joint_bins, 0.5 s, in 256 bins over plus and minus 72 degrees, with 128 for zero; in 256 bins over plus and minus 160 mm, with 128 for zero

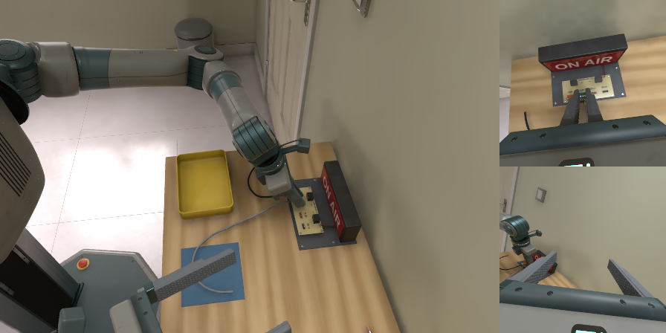R joints 34 20 6 140 -129 82 -11, 606 -190 334, 83 56 -7, 55 -78 29, 128. L joints 72 32 -74 104 -130 94 76, 702 161 48, 44 8 -90, 19 -98 0, 15. Torso joints 629. Camera 617 -364 803, -5 63 -77, 100 7 0

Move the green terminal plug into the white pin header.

128 128 128 128 128 128 128 255 128 128 128 128 128 127 128 1 128
